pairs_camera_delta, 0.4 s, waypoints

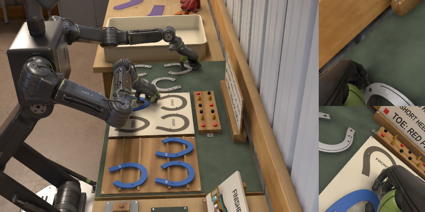R -51 -8 2010, 0 83 56, 100 -3 3, 16, tips 17 25 107, 17 67 108, 6 45 63, -10 43 56, -22 42 51. L 157 -177 2287, 4 85 53, -100 0 8, 10, tips 17 -27 106, 18 -62 107, 6 -43 74, -10 -40 66, -22 -40 60. Base. Camera 1076, -4 -84 -54

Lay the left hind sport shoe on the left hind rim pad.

R: position x=+4 y=-13 z=-26 grip=+2 thumb thumb_x=+0 thumb_y=-1 thumb_z=-1 index index_x=+0 index_y=+2 index_z=+0 middle middle_x=+0 middle_y=-1 middle_z=+10 ring ring_x=+0 ring_y=-3 ring_z=+8 little little_x=+1 little_y=-4 little_z=+6 | L: position x=-1 y=+1 z=+1 rotation rx=+0.1 ry=-0.1 rz=+0.3 grip=-10 thumb thumb_x=+1 thumb_y=-11 thumb_z=-4 index index_x=+2 index_y=+10 index_z=-5 middle middle_x=+0 middle_y=+0 middle_z=-3 ring ring_x=+0 ring_y=+0 ring_z=-3 little little_x=+1 little_y=+0 little_z=-3 | base forward=+0 left=-1 turn_left=+0.0
